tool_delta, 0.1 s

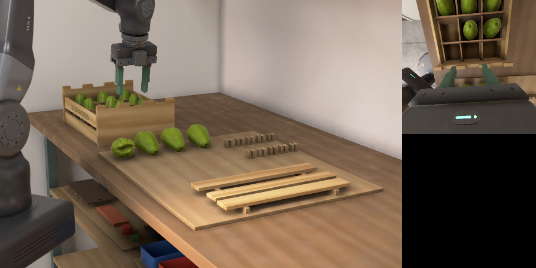R -179 362 1735, -8 99 14, 87 0 50, 61. Camera 505, 0 27 96, 100 -1 0

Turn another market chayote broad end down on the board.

R438492493500507499500
